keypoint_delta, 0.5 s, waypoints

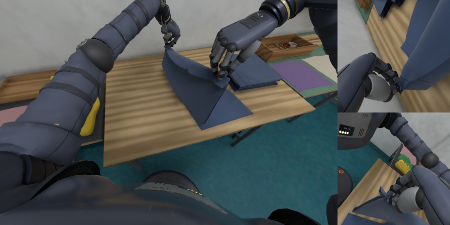R 142 208 261, -14 99 -4, -94 -15 -31, 0, tips 15 39 124, 21 51 125, 3 48 126, -13 47 122, -28 49 109. L -2 327 661, -29 90 33, -93 -19 -30, 0, tips 18 -38 124, 22 -54 125, 6 -52 126, -12 -47 122, -28 -49 109. Base. Head 12 56. Camera 488, 0 83 56, 100 0 0

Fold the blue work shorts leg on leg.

R488499505501501499501501498t506539479i499479490m502489494r500500500l500500500 L478500500502501500493499498t503463480i498521490m499513493r500499500l501499500 B500500478
